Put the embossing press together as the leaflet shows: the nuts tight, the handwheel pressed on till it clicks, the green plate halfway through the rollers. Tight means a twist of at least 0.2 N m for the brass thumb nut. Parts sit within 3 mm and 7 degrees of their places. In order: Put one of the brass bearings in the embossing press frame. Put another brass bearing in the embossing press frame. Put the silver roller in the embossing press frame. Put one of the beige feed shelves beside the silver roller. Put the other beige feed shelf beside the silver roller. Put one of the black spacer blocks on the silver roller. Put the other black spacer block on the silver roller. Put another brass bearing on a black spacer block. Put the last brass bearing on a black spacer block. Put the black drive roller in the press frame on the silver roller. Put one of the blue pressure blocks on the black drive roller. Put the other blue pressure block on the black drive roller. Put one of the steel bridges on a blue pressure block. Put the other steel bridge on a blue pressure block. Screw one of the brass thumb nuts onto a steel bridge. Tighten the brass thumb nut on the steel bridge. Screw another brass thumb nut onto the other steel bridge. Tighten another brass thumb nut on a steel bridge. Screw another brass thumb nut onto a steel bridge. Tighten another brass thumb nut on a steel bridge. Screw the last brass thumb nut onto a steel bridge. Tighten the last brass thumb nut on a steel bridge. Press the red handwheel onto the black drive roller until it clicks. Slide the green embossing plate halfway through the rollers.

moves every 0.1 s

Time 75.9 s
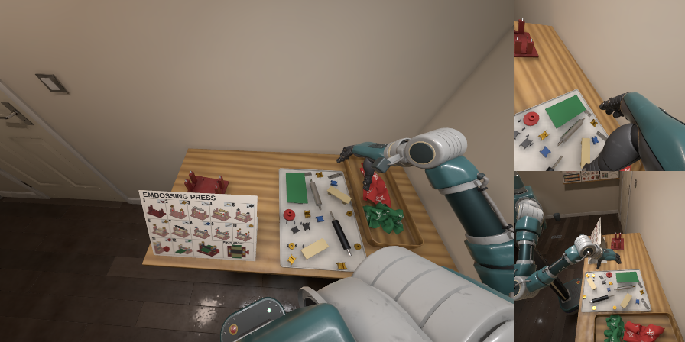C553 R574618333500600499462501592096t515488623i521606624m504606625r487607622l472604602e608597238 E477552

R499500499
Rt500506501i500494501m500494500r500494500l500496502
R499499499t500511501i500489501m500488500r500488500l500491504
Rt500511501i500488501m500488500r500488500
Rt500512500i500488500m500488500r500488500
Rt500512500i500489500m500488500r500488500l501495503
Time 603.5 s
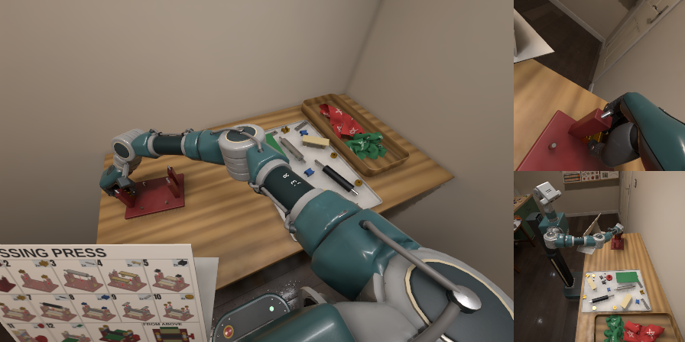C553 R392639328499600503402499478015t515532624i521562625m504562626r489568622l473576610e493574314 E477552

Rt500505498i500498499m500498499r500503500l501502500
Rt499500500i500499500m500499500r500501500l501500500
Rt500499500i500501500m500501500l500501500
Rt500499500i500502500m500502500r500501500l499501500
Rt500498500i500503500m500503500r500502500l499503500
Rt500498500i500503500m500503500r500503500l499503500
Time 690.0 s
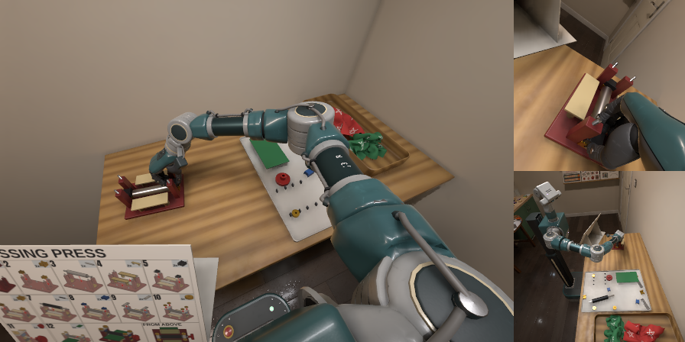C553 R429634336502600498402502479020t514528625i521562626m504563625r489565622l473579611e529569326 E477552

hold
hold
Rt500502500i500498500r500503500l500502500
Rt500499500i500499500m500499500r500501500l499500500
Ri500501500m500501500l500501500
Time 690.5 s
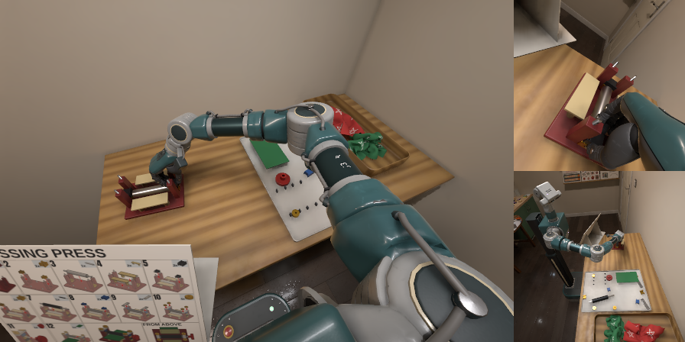C553 R428634336502600498402502479021t514527625i521562626m504563625r489566622l473580611e529569326 E477552

Rt500499500i500502500m500502500r500501500l500501500
Rt500498500i500503500m500503500r500502500l501500501
Rt500497500i500503500m500504500r500503500l501500500
Rt500493499i500510499m500508500r500507500l500508498
Rt501496499r499505500l499509498
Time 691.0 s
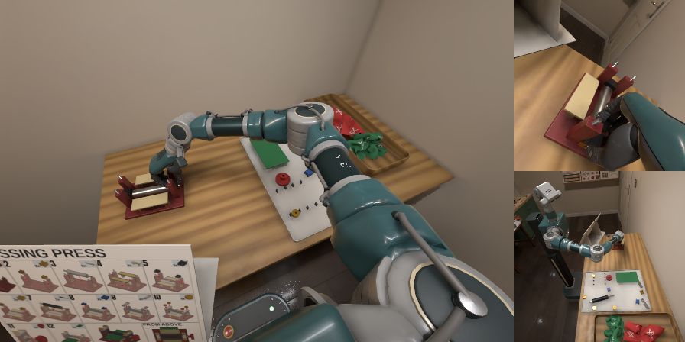C553 R428634336502600498402502479030t514523625i521567626m504568625r489570622l474580611e529569326 E477552

Rt501498500i500506500l499508498
Rr499501500l499505498
Rl500501500
hold
R500490498l500498500
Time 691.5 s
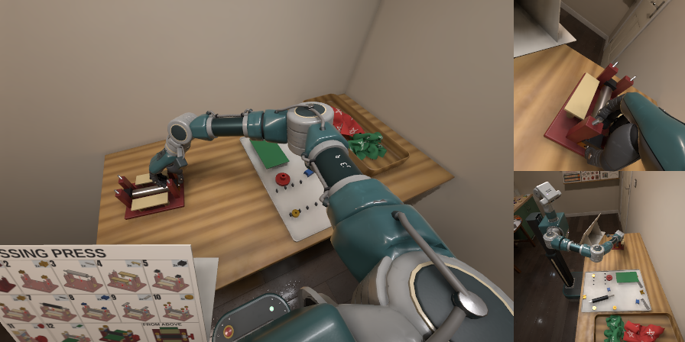C553 R428634336502600498402502479037t515521625i521573626m504573625r487573622l473590609e529569326 E477552

R500474498l500497500
R505458502500502500500l500496500e507476504
R515451509500505500500l499497500e518472504
R528461520500508500500l500496500e527477503
R541482531500511500500l500496500
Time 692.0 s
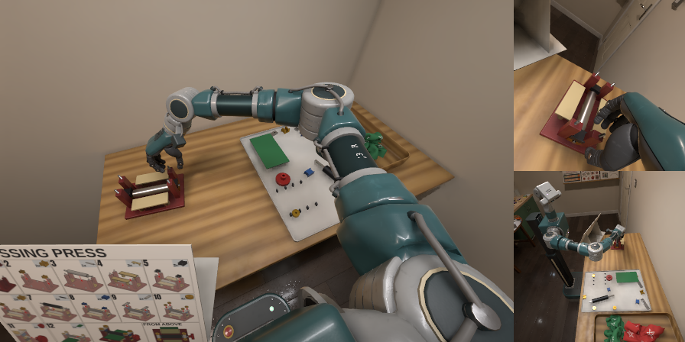C553 R435615340502600498401501486037t515521625i521573626m504573625r487573622l472584609e536558328 E477552

R548499537500513499500l500495500
R550506539500515500500l500495500
R550507538500516500500l500495500e538502494
R550508538501517500500e535499493
R550508538501518499500e534499491
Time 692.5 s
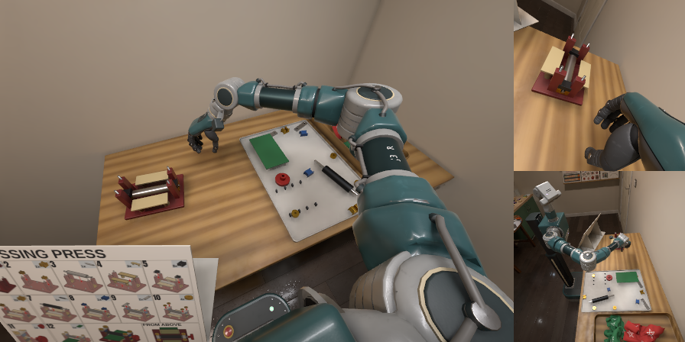C553 R460618360501600498401501513037t515521625i521573626m504573625r487573622l473576609e557559325 E477552

R551508538501518499500e530503491
R551507539501519500500e527503491
R550507539501519500500e525501490
R550507538501519500500e520500492
R550506539501518500500
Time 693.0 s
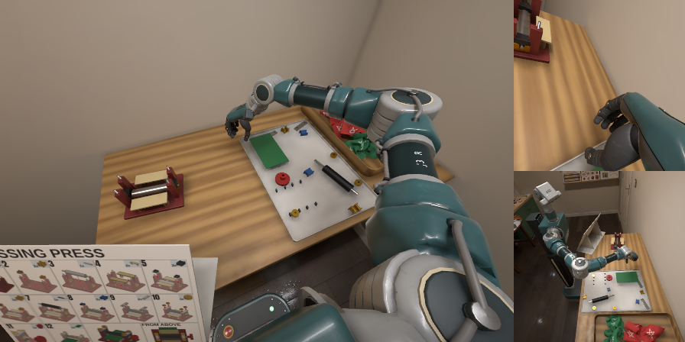C553 R487621381501600499411501545037t515521625i521573626m504573625r487573622l473576609e571558320 E477552

R550507539501518500500
R550507538500518499500
R550507538500517499500e503504498
R550507538501516499500e499503501
R550508538501515500500e496506501
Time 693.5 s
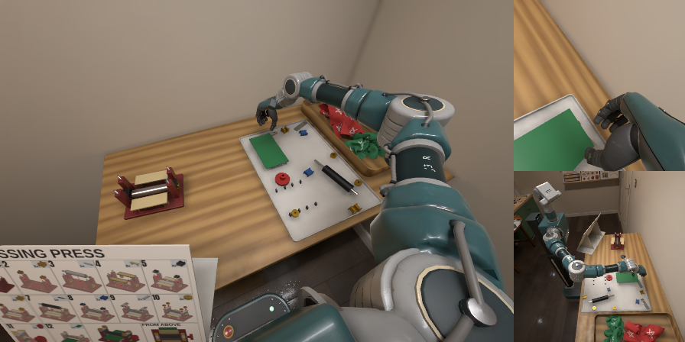C553 R514625401501600499429502570037t515521625i521573626m504573625r487573622l473576609e575560318 E477552

R549509537501514500500e491510503
R543511532501511499500e485511506
R532515524501508499500
R518513514
R507507505501502500500
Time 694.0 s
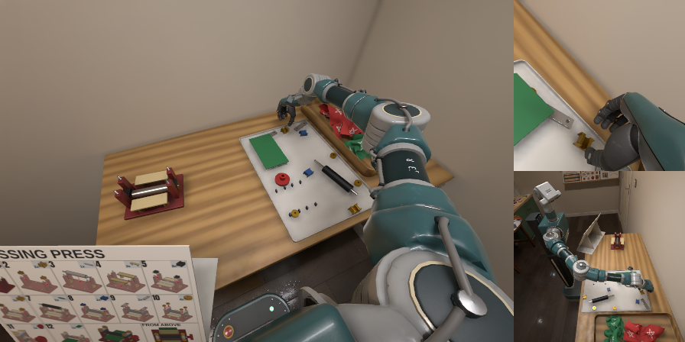C553 R533632416501600499442501581037t515521625i521573626m504573625r487573622l473576609e569566320 E477552

hold
hold
hold
hold
hold
R498497497
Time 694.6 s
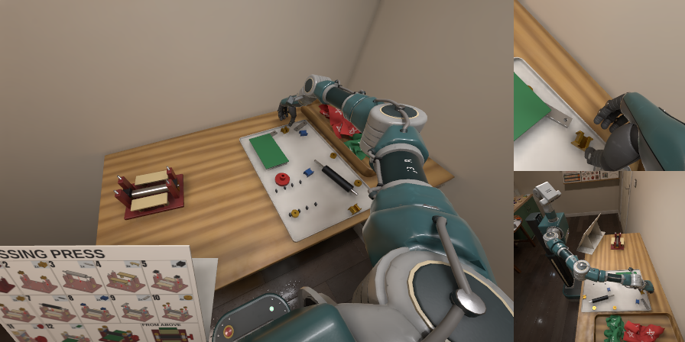C553 R534633416501600500443501582037t515521625i521573626m504573625r487573622l473576609e569566320 E477552

hold
R499498498
hold
hold
R499503498500500499500t500505500i500494500m500495500r500495500l500495500
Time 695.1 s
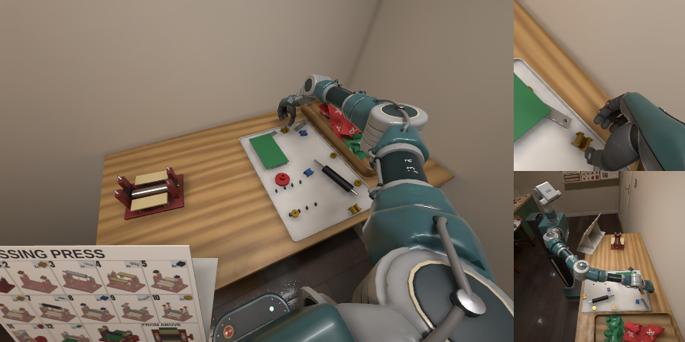C553 R534632416501600500443501582037t515521625i521573626m504573625r487573622l473576609e569566320 E477552

R500508497
R500512497t500505500m500495500l500495500
R500513498t500505499i500497499m500499500r500498500
R499515498t500501500i500500499m500499500
R500517498
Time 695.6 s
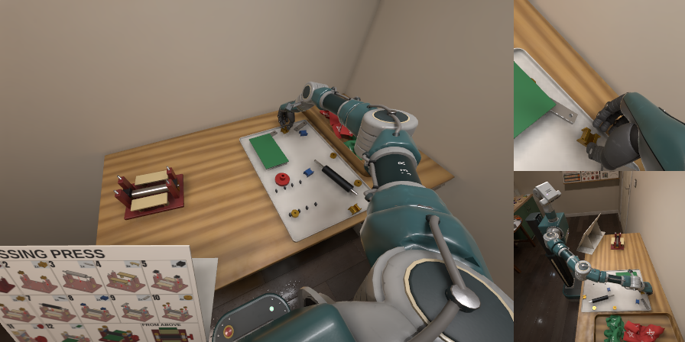C553 R534640416502600500442501582025t515527624i521567625m504568625r487568622l472570609e567569320 E477552

R499515498i500501500
R499511498
hold
R500500498
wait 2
Rt500504499i500499500m500498500r500497500l500497500
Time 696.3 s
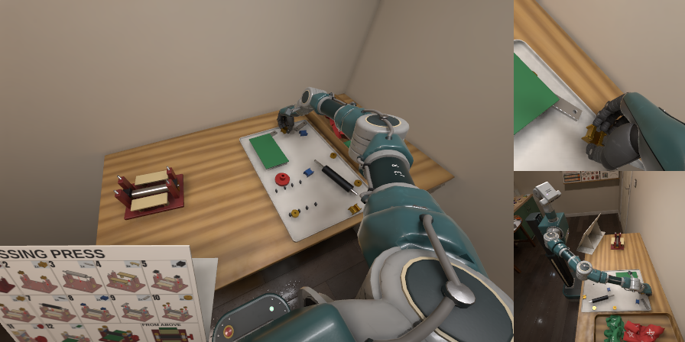C553 R534644416502600500442501582026t515526625i521567625m504567625r487568622l472570609e565572320 E477552

Rt500506499i500497500m500495500r500495500l500495500
Rt500505500i500497500r500495500l500495500
Rt500503500i500497500m500495500r500495500l500495500
Rt500498500i500496500m499500500r500495500l500495500
Rm500501500r500495500l500495500
